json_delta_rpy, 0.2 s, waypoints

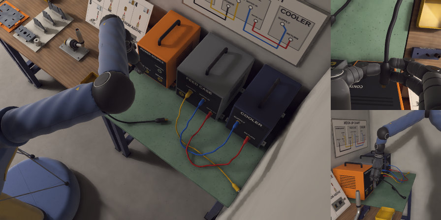R 629 -574 1001, 12 -5 -99, 36 93 0, 14, tips 0 -21 158, 15 15 159, -15 18 159. Base. Camera -155 -974 2281, 43 13 -90, 28 -96 -1

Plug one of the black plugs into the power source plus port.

{"arm": {"position": {"x": -17.6, "y": 6.9, "z": -43.7}, "rotation": {"roll": 0.1, "pitch": 0.1, "yaw": 0.5}, "grip": 0.00, "thumb": {"thumb_x": 0.0, "thumb_y": 11.9, "thumb_z": -5.9}, "index": {"index_x": 0.0, "index_y": -10.9, "index_z": -5.8}, "middle": {"middle_x": 0.0, "middle_y": -9.7, "middle_z": -4.8}}}
